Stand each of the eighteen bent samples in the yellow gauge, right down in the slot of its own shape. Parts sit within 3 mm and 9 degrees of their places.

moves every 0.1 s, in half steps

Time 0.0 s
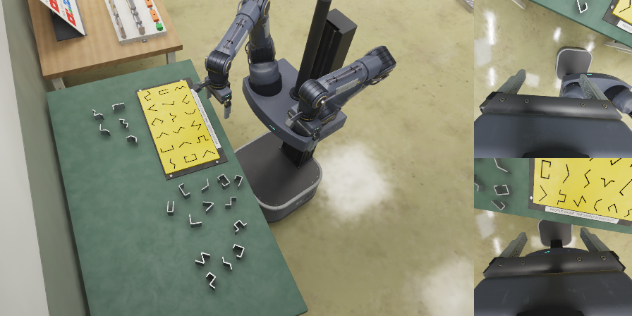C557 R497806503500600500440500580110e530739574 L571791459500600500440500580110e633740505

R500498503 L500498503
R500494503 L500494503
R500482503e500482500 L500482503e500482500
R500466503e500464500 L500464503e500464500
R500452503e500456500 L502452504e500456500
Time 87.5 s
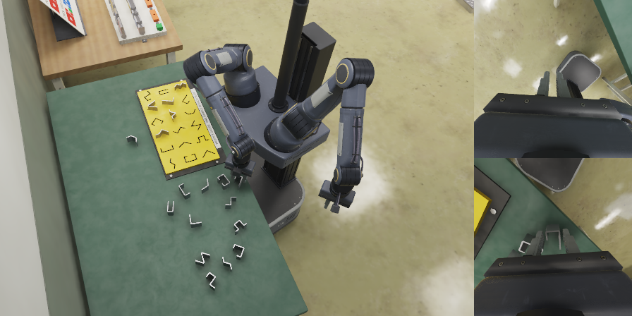C557 R521858454500600501594500465039e481752502 L601830411500600500409500541013e600718469

R500516503
hold
hold
R500498503499500499461
hold
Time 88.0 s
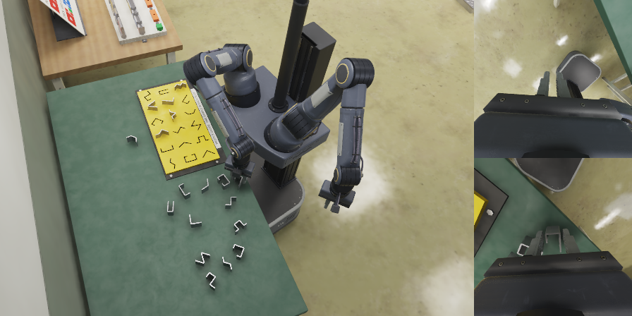C557 R521860454500600500594500465039e481753501 L601830411500600500409500541013e600718469

hold
hold
hold
hold
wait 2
R501486501
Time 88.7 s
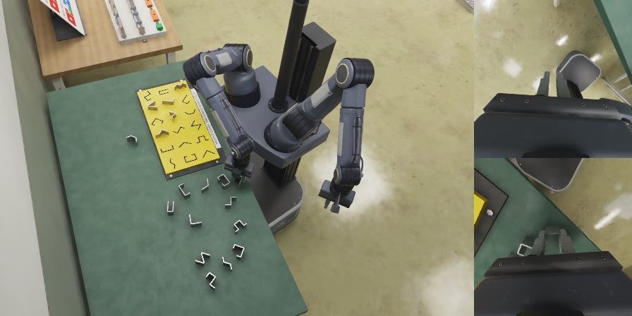C557 R521860454501600500594500465028e481753502 L601830411500600500409500541013e600718469

R500472503
R499454504499502501500
R496442507499504501500
R488442516500514500500
R479454527501524499500
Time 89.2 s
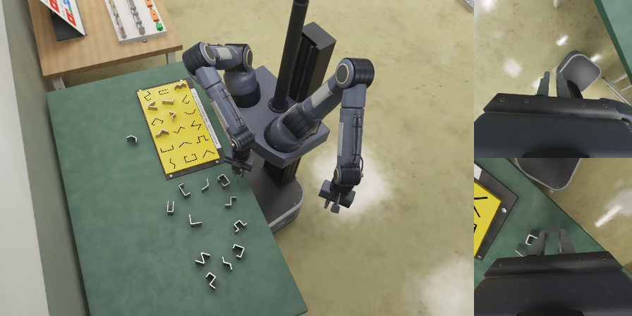C557 R520848456500600499592500460028e480746508 L601830411500600500409500541013e600718469

R471472538500534500500
R464488546501542501500
R463498550501546501500
R462498549500548500500
R462498552500548500500
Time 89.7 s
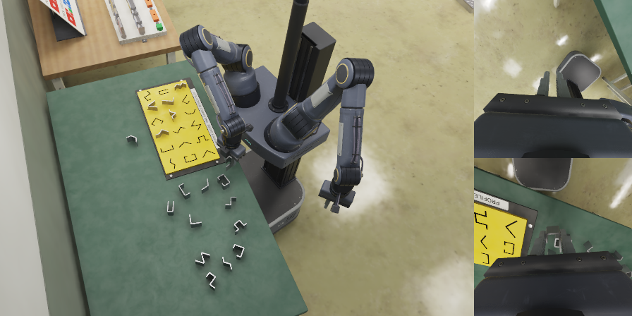C557 R510845467500600500569500428028e477737519 L601830411500600500409500541013e600718469

R462498552500546500500
R463498553500546500500
R466498550500546500500
R465500551500546500500
R465500551500546500500
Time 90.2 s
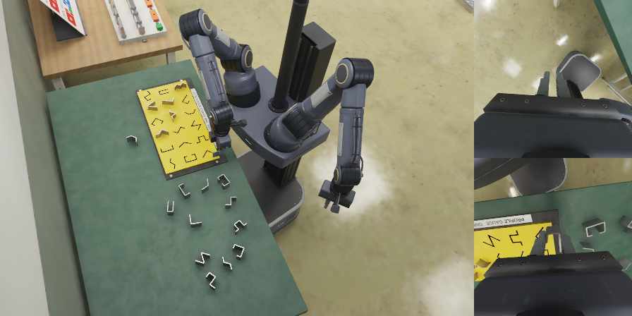C557 R501845480500600500535500406028e476730531 L601830411500600500409500541013e600718468

R466498553501546501500
R466498553501546501500
R466498553500546500500
R468498554500546500500
R468498554500546500500
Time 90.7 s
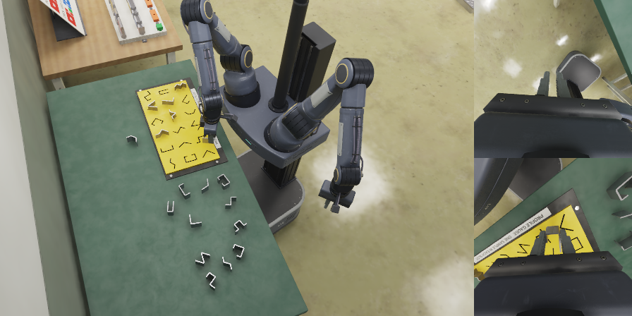C557 R492845494500600500491500400028e477725543 L601830411500600500409500541013e600718468

R468500554500546500500
R468500554500546500500
R470498554500546500500
R470498554500546500500
R469498555501546501500
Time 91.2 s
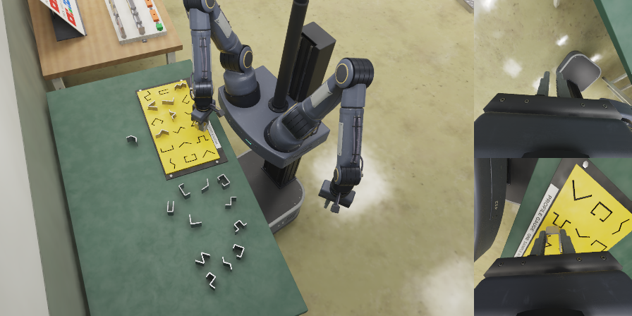C557 R482845510500600500444500417028e479722555 L601830411500600500409500541013e600718468

R470498554501546501500
R472500555500546500500
R472500555500546500500
R470498557500548500500
R473498557500546500500
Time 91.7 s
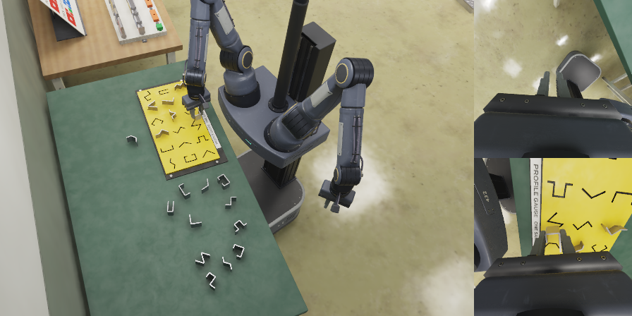C557 R474845525500600500414500449028e482720566 L601830411500600500409500541013e600718468

R473498557500546500500
R473500557501546501500
R475500555501546501500
R476498557500546500500
R475498558500546500500
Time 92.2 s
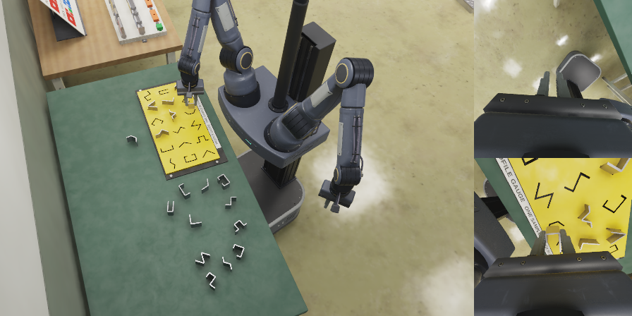C557 R467844540500600500400500492028e486719576 L601830411500600500409500541013e600718468

R476500557501546501500
R476500554501544501500
R481500545500536500500
R484504539500532500500
R489518530500524500500
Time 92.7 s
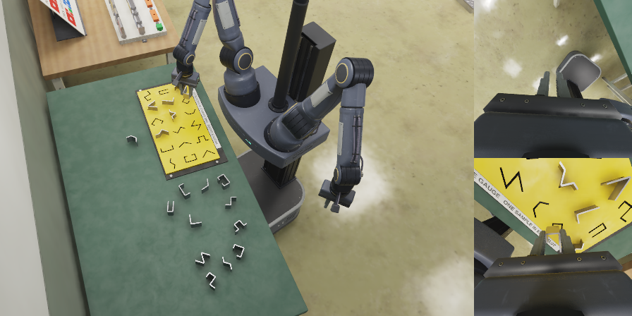C557 R462845553500600500404500527028e489719581 L601830411500600500409500541013e600718468

R491528522500516500500
R496534513503510500500
R498534509501506501500
R499524504
R500514503
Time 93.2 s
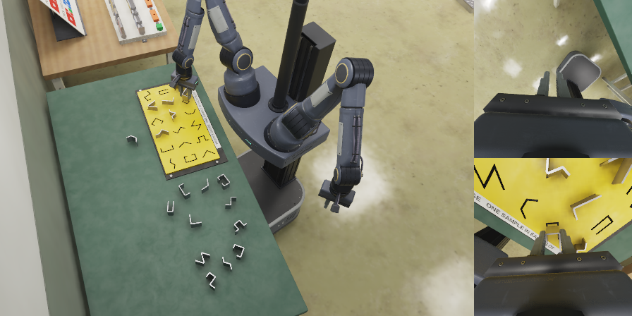C557 R460853557500600500408500539028e480721575 L601830411500600500409500541013e600718468

hold
hold
hold
hold
R500500500
R501500499
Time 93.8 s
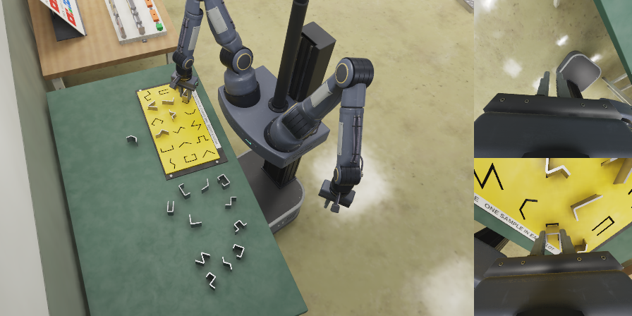C557 R460854557500600500408499539028e479721574 L601830411500600500409500541013e600718468

R501500499
hold
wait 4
R500500500
R499500499499502499500
R499502499
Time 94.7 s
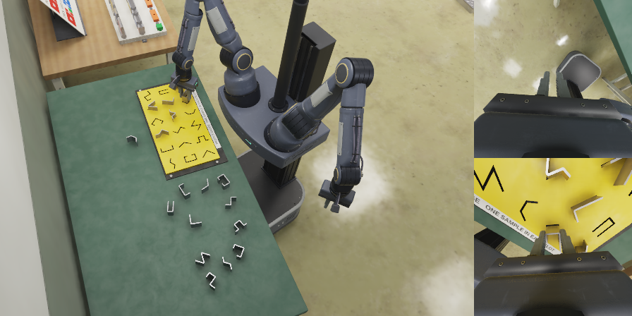C557 R460855557500600500408500539028e478722574 L601830411500600500409500541013e600718468

R500504500
R501506501
R501506501
R501508501
R500510500
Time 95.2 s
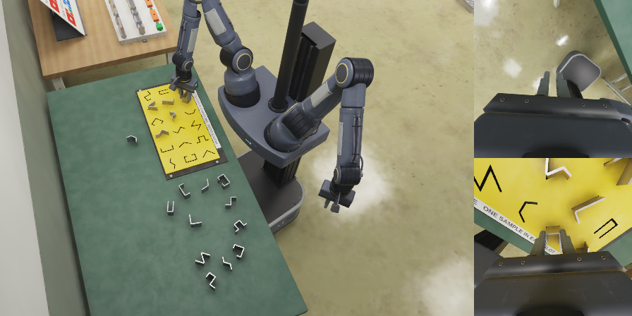C557 R460857556500600500408500539028e476723572 L601830411500600500409500541013e600718468

R501510501
R501510501
R500506500
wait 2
R501500501
hold
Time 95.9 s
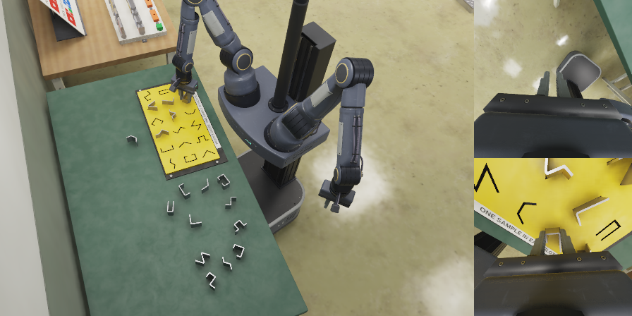C557 R460859556500600500408500539028e473724570 L601830411500600500409500541013e600718468

R501500501500500500511
hold
hold
hold
hold
hold
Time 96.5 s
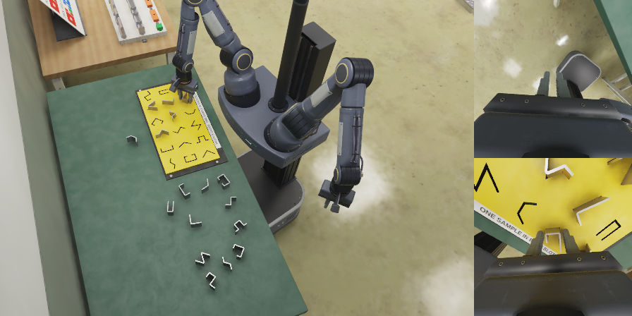C557 R460859556500600500408500539039e473724569 L601830411500600500409500541013e600718468

R499494501
R501482501
R504468496
R505456483500502500500
R509454463500506500474
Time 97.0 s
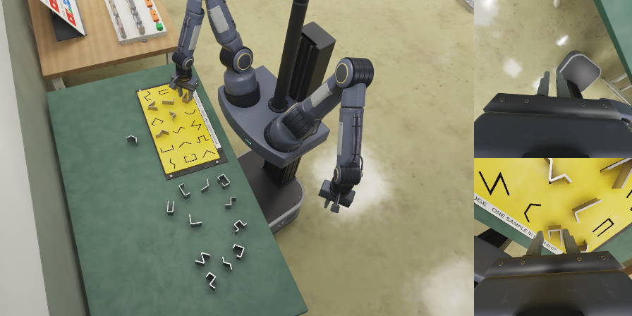C557 R461851554500600500409500541039e481721575 L601830411500600500409500541013e600718468

R516462437500508500500
R522476418500510500500
R525490404500512500500
R526498397500512500500e489500423
R528500396499512499500e494502417
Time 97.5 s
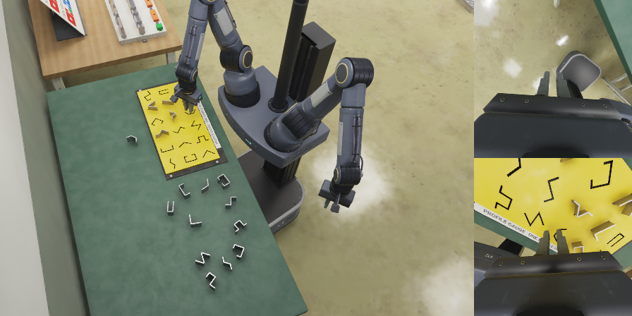C557 R467847529499600501413499550013e483719565 L601830411500600500409500541013e600718468

R527500398497514500500
R526500397497514500500
R527500395499512499500
R527500398499512499500
R526500399499514499500
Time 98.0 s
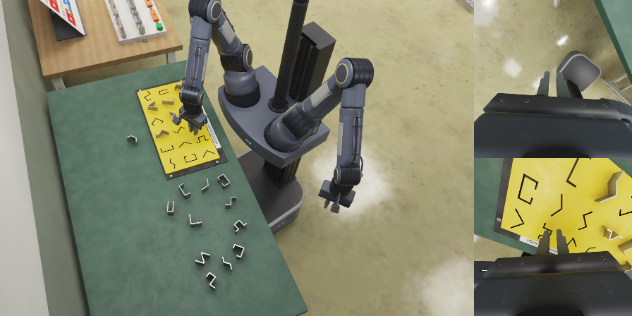C557 R474847500500600501420499560013e484722543 L601830411500600500409500541013e600718468

R527500401499514499500
R527500398497512500500
R527498398499512501500
R526498399500512500500
R524500401499512499500
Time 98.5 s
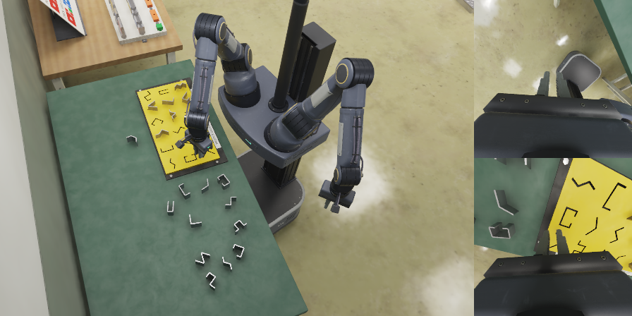C557 R481847471500600501428499570013e489728524 L601830411500600500409500541013e600718468

R524500401497512500500
R525498407497512500500
R524498414499512499500
R518500432500510500500
R514504448499506501500
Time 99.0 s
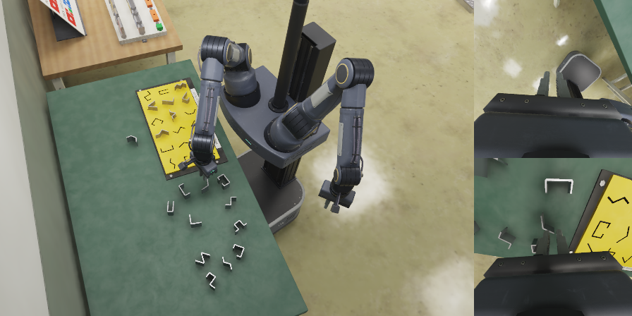C557 R486847448500600501436500577013e494738508 L601830411500600500409500541013e600718468

R509510463499504501500
R506516476
R504522487499502499500
R503520494
R501514499
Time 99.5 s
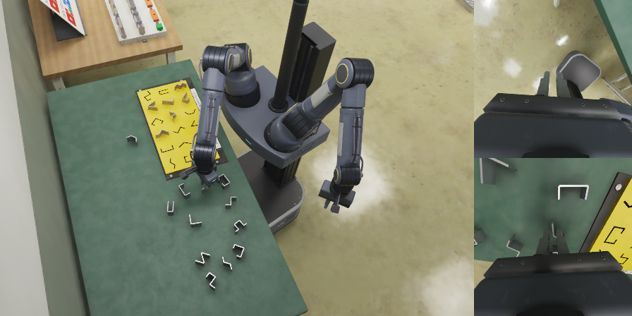C557 R488852442500600500438500578013e496743503 L601830411500600500409500541013e600718468

R501506501
R500502503
hold
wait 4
R500498506
hold
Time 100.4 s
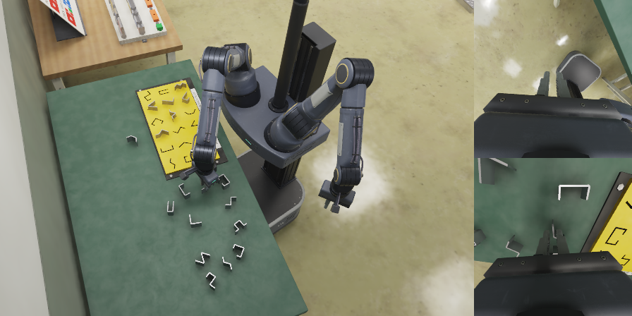C557 R488853442500600500438500578013e495744502 L601830411500600500409500541013e600718468

R500498503
hold
hold
R500506503
R500516503
R500526503
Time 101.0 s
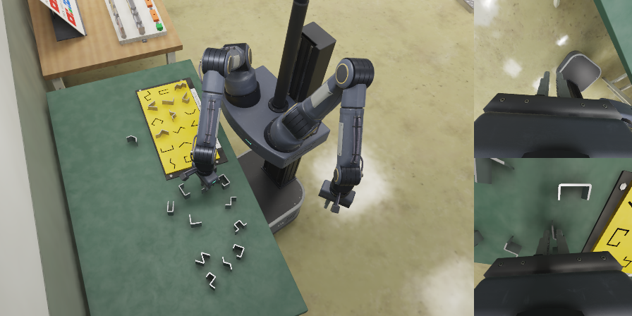C557 R488855442500600500438500578013e495745501 L601830411500600500409500541013e600718468

R500528503
R500522503
R500514503
R501506501
hold
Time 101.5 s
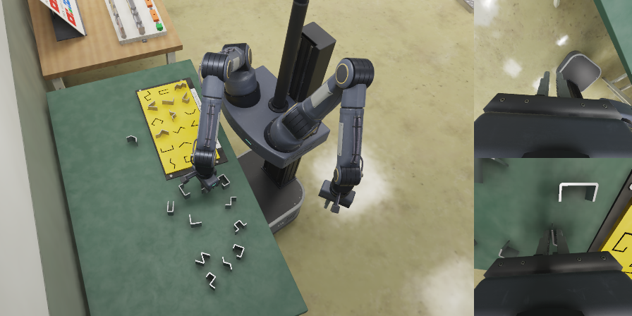C557 R488860442500600500438500578013e495748499 L601830411500600500409500541013e600718468

hold
R500498503500500500487
hold
hold
hold
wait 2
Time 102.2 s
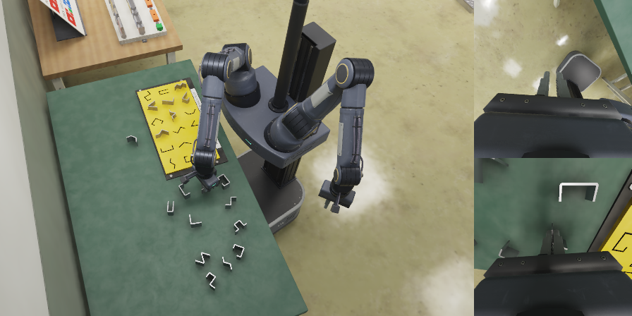C557 R488860442500600500438500578002e495748499 L601830411500600500409500541013e600718468

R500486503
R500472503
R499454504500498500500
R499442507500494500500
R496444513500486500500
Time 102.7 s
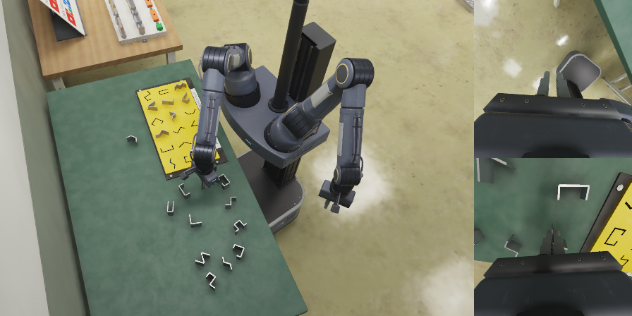C557 R487851443500600500436500577002e495743503 L601830411500600500409500541013e600718468

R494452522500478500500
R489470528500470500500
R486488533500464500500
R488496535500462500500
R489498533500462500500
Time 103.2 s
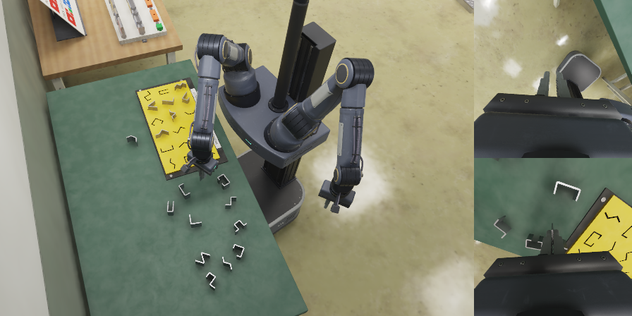C557 R485845450500600500417500555002e491737511 L601830411500600500409500541013e600718468

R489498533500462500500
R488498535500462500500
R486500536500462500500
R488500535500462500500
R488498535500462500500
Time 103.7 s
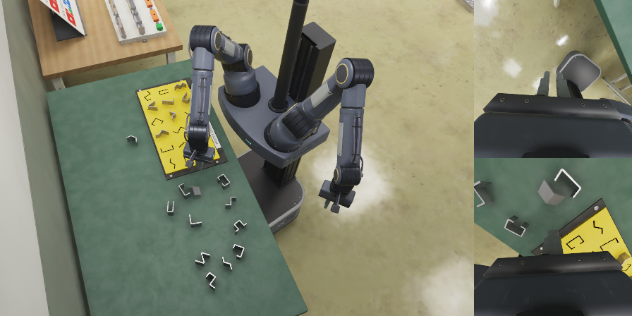C557 R482845458500600500403500525000e485734517 L601830411500600500409500541013e600718468

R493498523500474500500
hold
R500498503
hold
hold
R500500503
